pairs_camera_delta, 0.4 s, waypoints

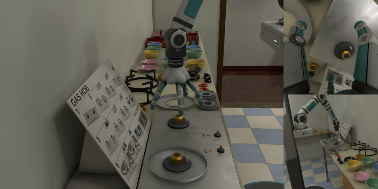R 132 32 1161, 4 94 35, -51 32 -80, 158, tips 0 -98 142, 93 -31 142, 58 79 142, -57 80 142, -93 -31 142. Base. Camera 521, -4 -93 -35

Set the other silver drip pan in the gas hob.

position x=+14 y=-49 z=+148 rotation rx=-0.1 ry=-6.4 rz=-2.9 thumb thumb_x=+0 thumb_y=+0 thumb_z=+0 index index_x=+0 index_y=+0 index_z=+0 middle middle_x=+0 middle_y=+0 middle_z=+0 ring ring_x=+0 ring_y=-1 ring_z=+0 little little_x=+0 little_y=+0 little_z=+0 | base forward=+0 left=+0 turn_left=+0.0
